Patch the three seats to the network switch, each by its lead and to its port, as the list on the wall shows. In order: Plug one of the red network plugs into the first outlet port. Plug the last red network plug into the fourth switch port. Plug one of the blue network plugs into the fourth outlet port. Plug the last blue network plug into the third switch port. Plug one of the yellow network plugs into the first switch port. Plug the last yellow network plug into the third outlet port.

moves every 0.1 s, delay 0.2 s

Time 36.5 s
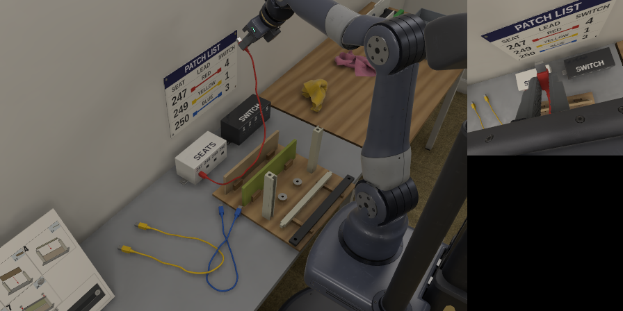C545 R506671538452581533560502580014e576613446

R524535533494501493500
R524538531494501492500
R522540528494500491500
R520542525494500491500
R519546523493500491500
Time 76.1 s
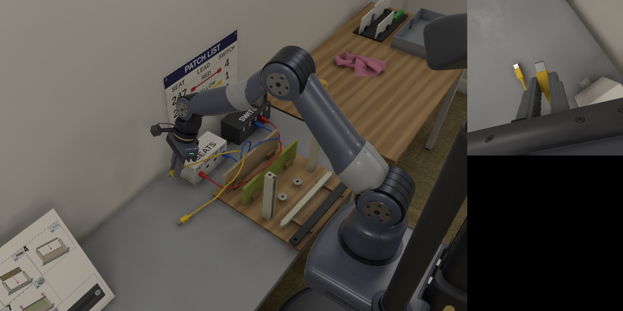C545 R456746486473595485451500587014e529640460

R534477537502520499500
R536481539502521500500
R537487540502521501500
R539493542502522501500
R538499541501522502500
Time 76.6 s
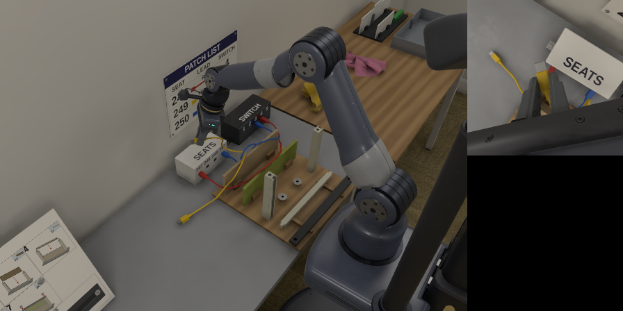C545 R474734507470595498486498599014e544630462

R539505541501522502500
R539509540501521503500
R538513538501519503500
R537516538501519504500
R537520538501520505500
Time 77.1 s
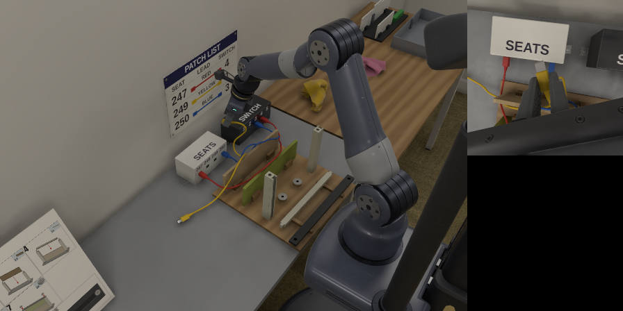C545 R494735529468594512526497596014e554628468

R535523536501518505500
R530531531501515504500
R523539523501512503500
R514545514501508502500
R506544506
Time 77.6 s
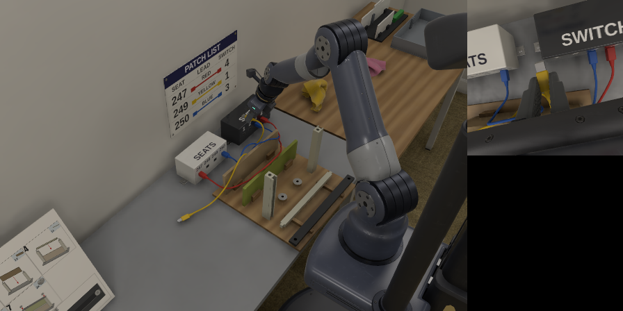C545 R512749548466591524556499583014e560634480

R502535501500501500500
R501522499
R500511499
hold
R500499499
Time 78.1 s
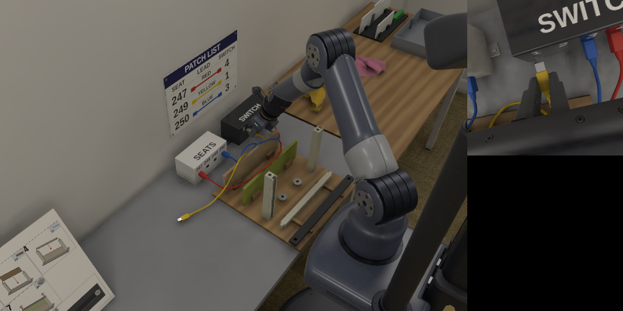C545 R515768551466591526560500580014e557645490

hold
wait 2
R500499499
hold
R500499499
hold
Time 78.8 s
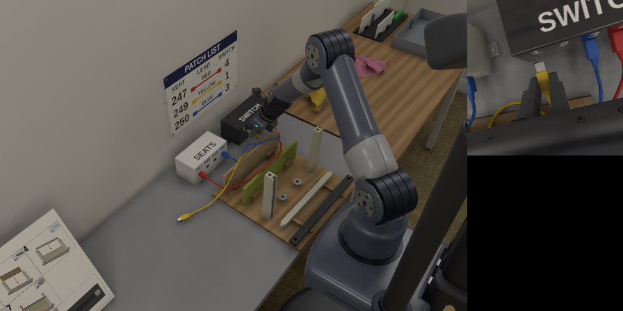C545 R514768551466591526560500580014e557646491

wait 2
R500507500501500502500
R499514501501500503500
R497514502501500503500
R495508503
R495504503
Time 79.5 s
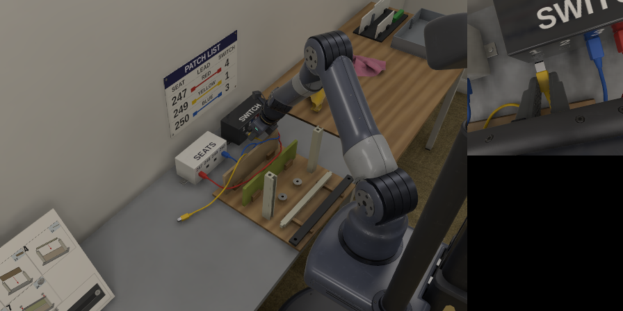C545 R514772551464589526560501580014e556648493

R495501503
R495499503
R495499504
R493499505
R491499506
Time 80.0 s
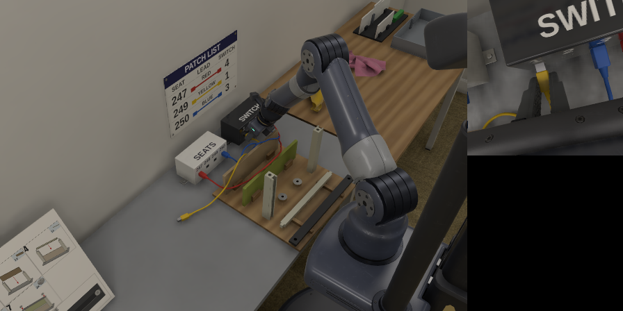C545 R511774553463589527560501580014e555651494

R490499507
R489499509
R490499508
hold
hold
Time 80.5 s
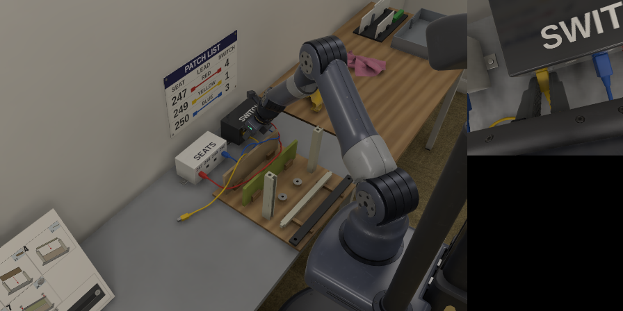C545 R509774554464590526560501580014e554653495

R495499504
R497499502
R500499500
R501499498
R501499498
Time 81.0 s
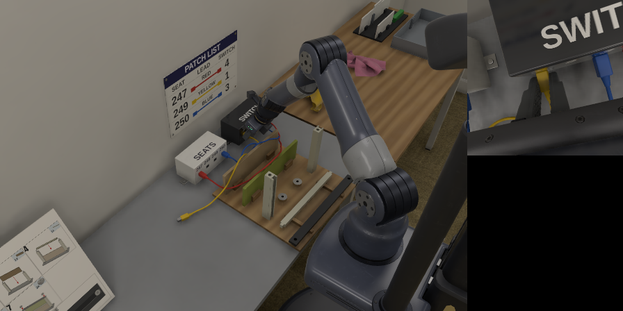C545 R509774554464590526560501580014e554653494

hold
hold
R501499498500500501512
hold
hold
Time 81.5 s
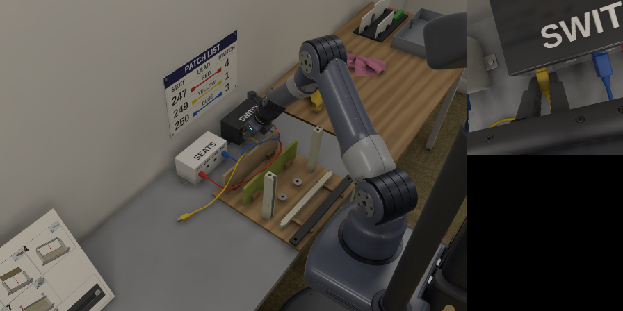C545 R509774554463589527560500580014e554652494

hold
R501494500
R501485500
R500472498
R498461495500499499500
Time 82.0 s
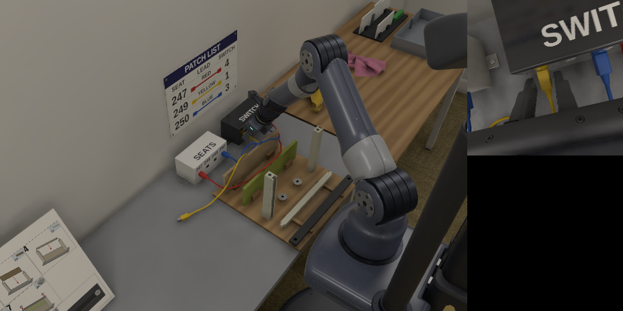C545 R510772554463589527560501580026e554652494

R493457486500495497500
R487461474500490496500
R480469463500486495503
R476479457500484494500
R474485454500483494500
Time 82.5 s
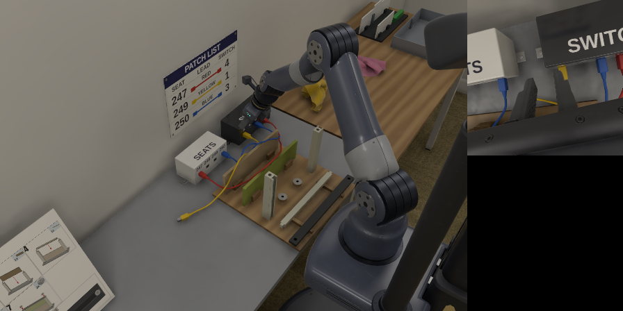C545 R505752546464590523551498586026e556639484

R474487454500482494500
R474489453499481494500
R474492452499481495500
R474495453499481496500
R472497452499481496500
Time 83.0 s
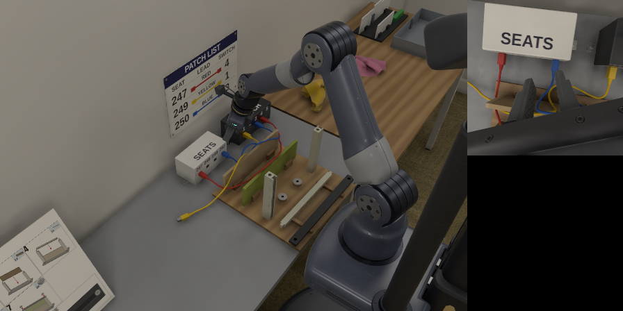C545 R491745521469594512520494598029e551631470

R472501452499481497503
R473505453498481497500
R474508452498481498500
R474509453498481498500
R474513454498481499500
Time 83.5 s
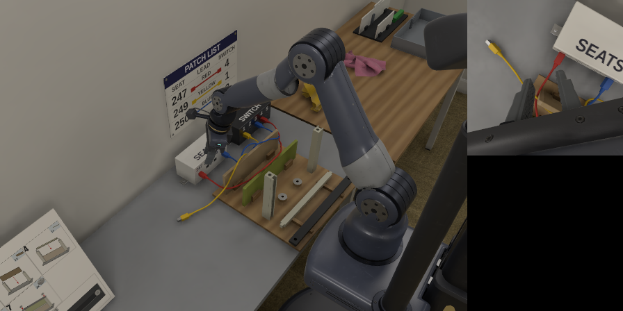C545 R477746495473596500484496599032e543630460

R475517456498482499500
R478524461498485500500
R485531472498489500500
R491532484498493500500
R496525493499497501500
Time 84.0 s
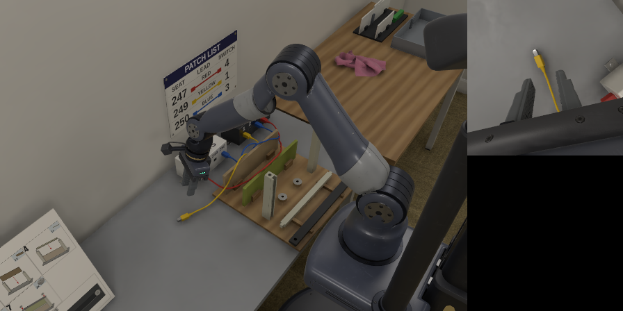C545 R464756472477597489454499589032e531636454

R500514498
R501505500
hold
hold
hold
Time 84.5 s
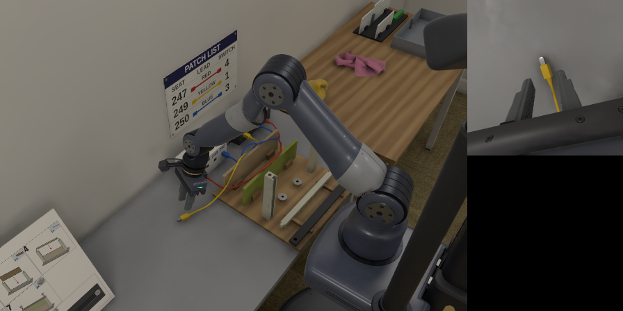C545 R462766469477597487450500587032e525643455

hold
hold
R502499500
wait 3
R500505501499499494496
R500511501497497487488
R499518500496496481500
R499520501496496478500
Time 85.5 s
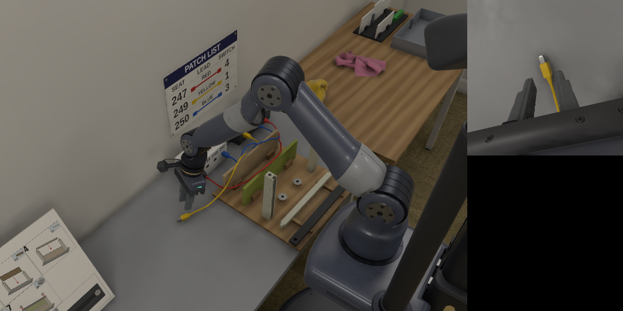C545 R462767469484598486449504586024e524644455

R500520501496497482500
R501517501497498490500
R501514500499499496500
R501513500501500499497
R502510497504500503497
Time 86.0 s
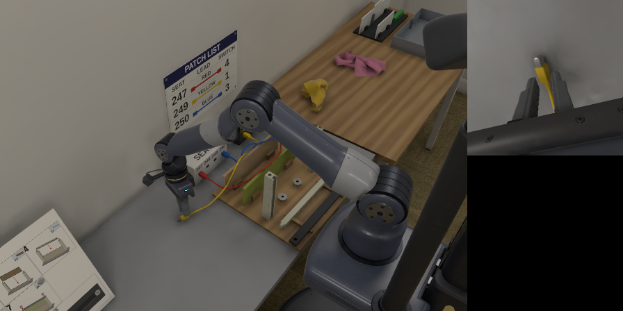C545 R461778470513597479448524582020e512662458

R504507495507500505500
R504509495509500506500
R501510499510500506500
R499509503510500506500
R498504503509500507500
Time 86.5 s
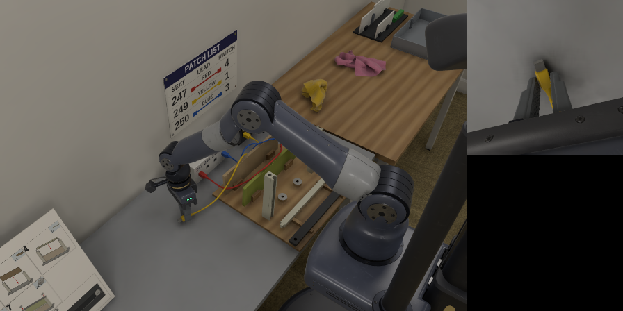C545 R462781468507599489447513584017e512660455

R498503503502500510500
R498500502495500514500
R497500502491500516500
R498499501492500514492
R500500501495500509492
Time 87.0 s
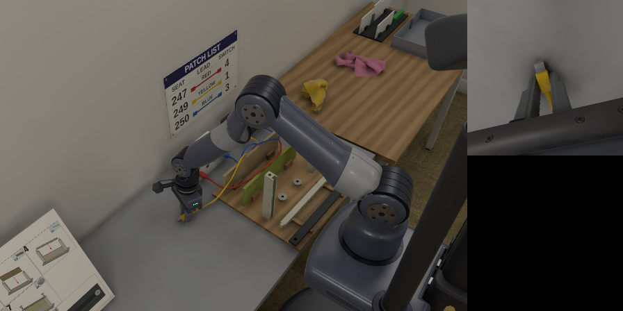C545 R462782469489599493447500585017e515656455

R501500500498500503492
R501501500500500500493
R501501500500500500493
R501501500500500500493
hold
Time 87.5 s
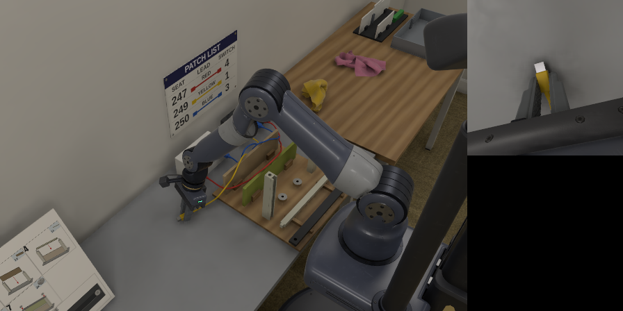C545 R461782469479597487447500585014e517654458

hold
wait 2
R504492501
R508481503
R511466506
R514457508500501500500
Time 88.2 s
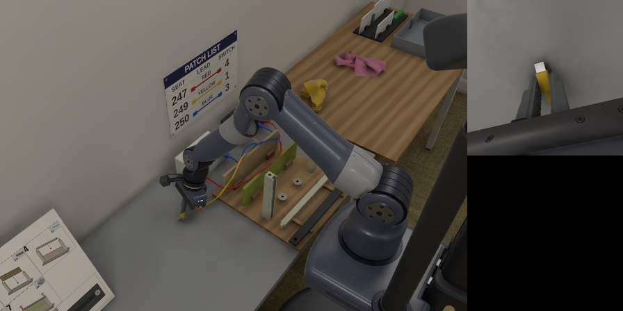C545 R462781469479597487447500585014e518653458

R516451512500504500500
R517451516500507499500
R517452523500514498500
R516458528501521498500
R516465534501527499500
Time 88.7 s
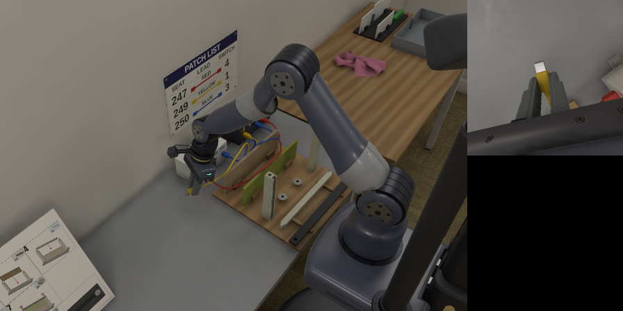C545 R469756476478597489454500589014e531637456

R516473537501530500500
R518485539501531500500
R520496539502531501500
R522507540501531502500
R523516540501531504500
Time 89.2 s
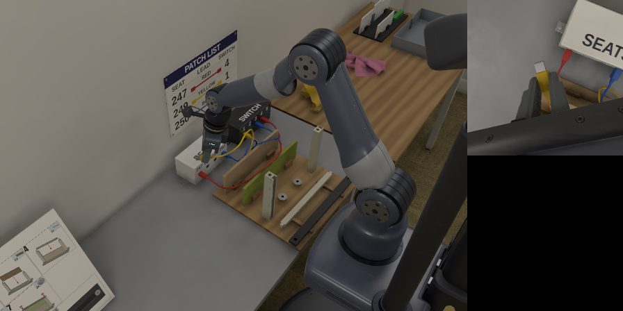C545 R478742496476597502505499600014e543628457

R523527537501528504500
R521536533501525504500
R515541523501518503500
R509541514501511502500
R504532506501505501500
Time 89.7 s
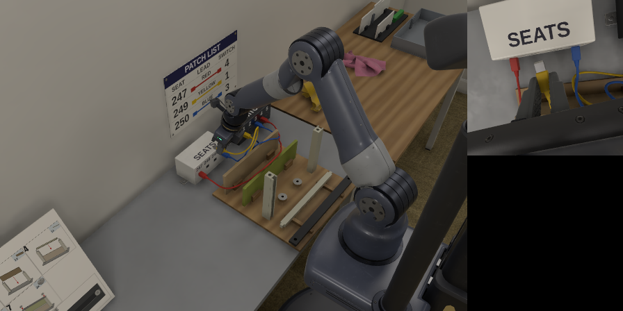C545 R489755515475595516554500584014e544633467

R502521501
R501511499
hold
hold
hold
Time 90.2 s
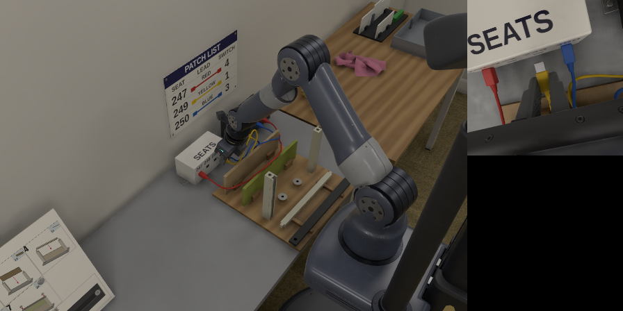C545 R490768518475595519559500580014e539642474

R500506500
R499513501
R497513502500501501500
R495508503
R495503504
R496500504
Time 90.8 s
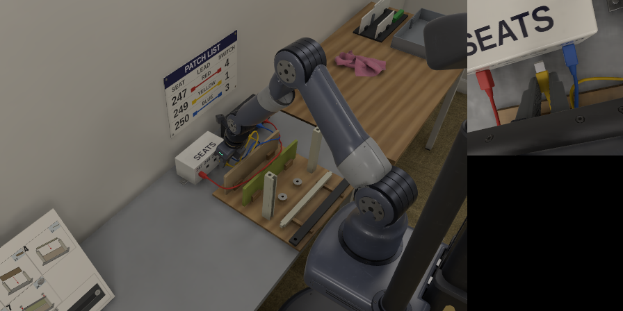C545 R489772518475595519560500580014e537645476

R496499504
R495499504
R493498505500500500500
R491498507
R490498508
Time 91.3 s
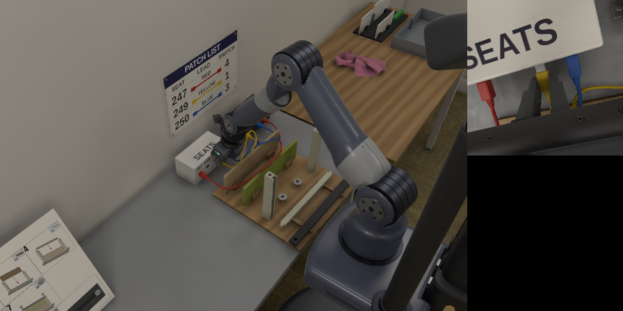C545 R487774520475595518560500580014e536647477

R488499510
hold
R490498508
hold
hold
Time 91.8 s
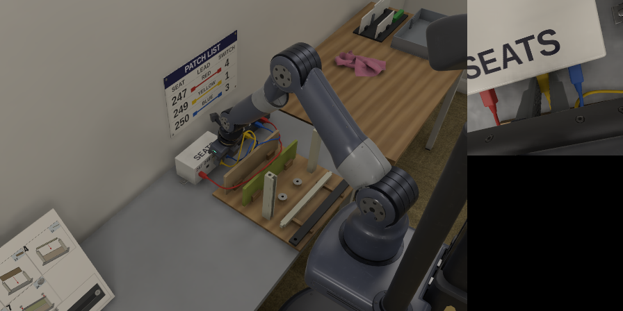C545 R485774521476596517560501580014e535649478

R495498505
R497498503
R500498501
R502498499
hold
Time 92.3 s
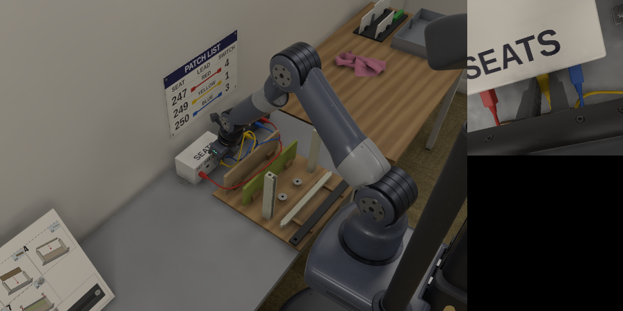C545 R485774521476595517560501580014e535648477

hold
R502498499500500500512
hold
hold
hold
